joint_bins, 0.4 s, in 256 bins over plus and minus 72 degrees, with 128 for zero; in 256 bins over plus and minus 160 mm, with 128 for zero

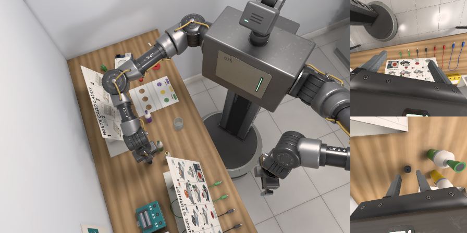R joints 83 26 -109 87 -68 -5 85, 539 -219 70, 0 0 -100, -91 40 0, 40. L joints 132 37 -124 134 -64 19 125, 400 261 327, 0 0 -100, 83 55 0, 110. Torso joints 853. Base. Camera 719 159 1338, -31 -28 -91, -57 82 -6

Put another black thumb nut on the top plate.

127 126 128 125 128 128 127 93 128 128 128 128 128 128 127 255 128 128 128 128
